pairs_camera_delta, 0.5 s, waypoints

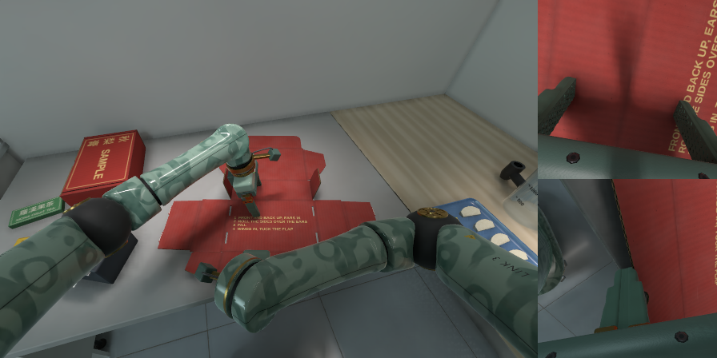R -22 217 494, 0 36 93, 1 -93 36, 0. L -35 52 669, 23 65 72, -1 74 -67, 100. Base. Head 0 48. Camera 548, 0 -67 -74

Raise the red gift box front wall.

R: position x=-1 y=-32 z=+4 rotation rx=-2.1 ry=+0.0 rz=+0.0 grip=+1 | L: position x=+0 y=+5 z=+3 rotation rx=-0.3 ry=-0.1 rz=-0.1 grip=+1 | base forward=+0 left=+0 turn_left=+0.0
